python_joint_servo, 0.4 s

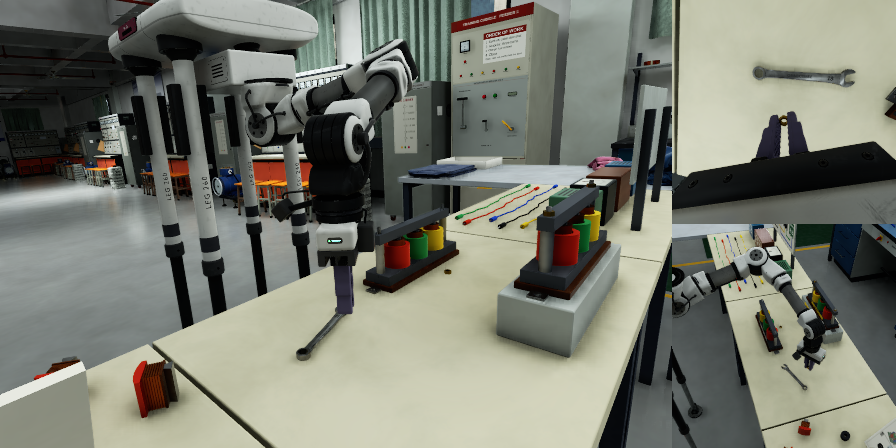R joints -14 106 112 92 74 68 -109, 728 -258 72, 1 -1 -100, -61 80 -1, 11. Torso joints 628. Base. Camera 1083 -609 312, -70 67 -25, 71 70 -7
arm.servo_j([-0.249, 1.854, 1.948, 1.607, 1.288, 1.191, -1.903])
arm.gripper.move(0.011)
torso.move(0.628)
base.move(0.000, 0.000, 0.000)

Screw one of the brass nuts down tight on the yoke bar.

arm.servo_j([-0.452, 1.921, 1.865, 1.817, 1.278, 1.211, -2.230])
arm.gripper.move(0.000)
torso.move(0.627)
